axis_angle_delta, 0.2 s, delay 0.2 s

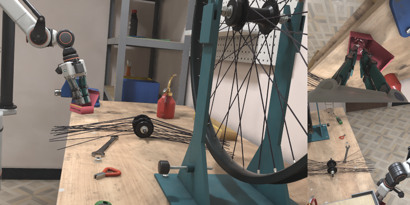R 352 299 55, 33 13 -94, 15 97 19, 15. Camera 1302 -673 275, -52 84 -15, 84 54 10

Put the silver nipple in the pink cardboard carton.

position: 1.4 -2.7 8.1; rotation: -0.75 -0.08 0.65 1.6; gripper: 2.3
